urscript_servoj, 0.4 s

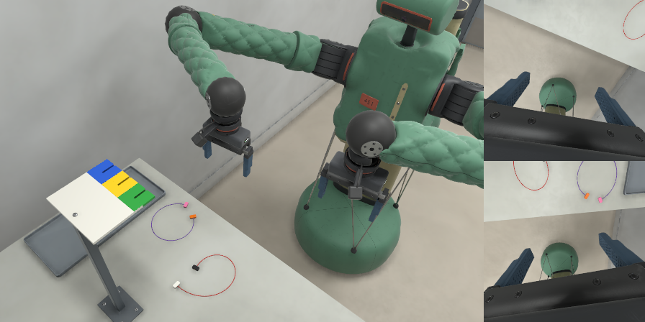R joints 118 48 -99 102 -70 97 -126, 747 -244 255, 0 0 -100, 0 -100 0, 110. L joints 112 33 -88 98 -70 101 -113, 741 74 297, 0 0 -100, 0 -100 0, 110. Torso joints 473. Camera 1325 153 983, -59 -36 -72, -53 85 2
servoj([2.0521, 0.8420, -1.7365, 1.7872, -1.2247, 1.6901, -2.2009]) # right
rq_move(0) # right
servoj([1.9572, 0.5841, -1.5326, 1.7115, -1.2192, 1.7673, -1.9732]) # left
rq_move(0) # left
set_torso([0.473])

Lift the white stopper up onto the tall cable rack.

servoj([2.0592, 0.8379, -1.7352, 1.7792, -1.2185, 1.6962, -2.2034]) # right
servoj([1.9634, 0.5806, -1.5285, 1.7036, -1.2137, 1.7747, -1.9748]) # left
set_torso([0.433])
